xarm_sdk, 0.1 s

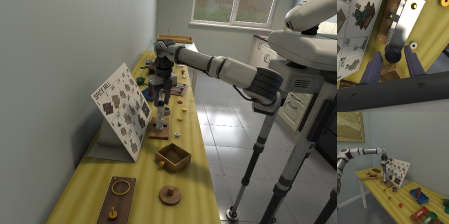R 709 86 1018, 0 0 -100, -79 -61 0, 40. Camera 664 874 1402, 1 -88 -48, -99 -6 8
arm.set_servo_cartesian([708.8, 86.0, 1018.3, 179.9, -0.1, -52.6])
arm.set_gripper_position(313)

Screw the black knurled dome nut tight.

arm.set_servo_cartesian([708.9, 86.1, 1018.2, 179.9, -0.1, -52.8])
arm.set_gripper_position(3)
